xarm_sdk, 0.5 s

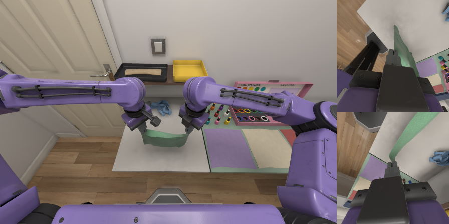R 377 -90 265, 0 0 -100, 70 71 0, 2. L 376 109 265, 0 0 -100, 70 -72 0, 2. Base. Head 0 50. Camera 127 0 679, 64 0 -77, 0 -100 0
right.set_servo_cartesian([377.2, -90.1, 265.1, 180.0, 0.2, 135.3])
right.set_gripper_position(17)
left.set_servo_cartesian([375.8, 108.7, 264.5, 179.8, 0.1, 44.3])
left.set_gripper_position(18)
base.move(0.0, 0.0, 0.0)
head.move(-0.1, 49.9)

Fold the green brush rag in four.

right.set_servo_cartesian([371.5, -90.1, 229.2, 180.1, 0.1, 135.4])
right.set_gripper_position(0)
left.set_servo_cartesian([370.8, 109.2, 229.3, 180.1, 0.4, 43.8])
left.set_gripper_position(11)
base.move(0.2, 0.0, 0.0)
